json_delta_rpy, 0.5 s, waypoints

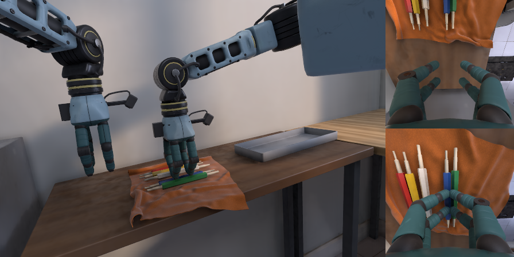R 421 116 28, 0 0 -100, -99 15 0, 0, tips 19 -7 129, 19 6 129, -19 6 128, -19 -7 129. L 444 284 91, 0 0 -100, -99 15 0, 37, tips 19 27 131, 19 -27 131, -19 -27 131, -19 26 131. Base. Camera -17 326 216, 85 -49 -18, -51 -85 -11

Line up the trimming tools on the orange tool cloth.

{"right": {"position": {"x": 16.8, "y": -4.5, "z": 15.3}, "rotation": {"roll": 0.1, "pitch": 0.0, "yaw": 0.0}, "grip": 0.16, "thumb": {"thumb_x": 0.0, "thumb_y": -11.5, "thumb_z": 2.9}, "index": {"index_x": 0.0, "index_y": 12.7, "index_z": 2.8}, "middle": {"middle_x": 0.0, "middle_y": 12.4, "middle_z": 2.9}, "ring": {"ring_x": 0.0, "ring_y": -12.4, "ring_z": 2.8}}, "left": {"position": {"x": 4.1, "y": -1.1, "z": 0.1}, "rotation": {"roll": -0.2, "pitch": 0.1, "yaw": 0.0}, "grip": 0.95, "thumb": {"thumb_x": 0.0, "thumb_y": 40.0, "thumb_z": 0.3}, "index": {"index_x": 0.0, "index_y": -34.8, "index_z": 1.2}, "middle": {"middle_x": 0.0, "middle_y": -34.8, "middle_z": 1.2}, "ring": {"ring_x": 0.0, "ring_y": 35.8, "ring_z": 1.2}}, "base": {"forward": 0.3, "left": 0.4, "turn_left": 0.0}}
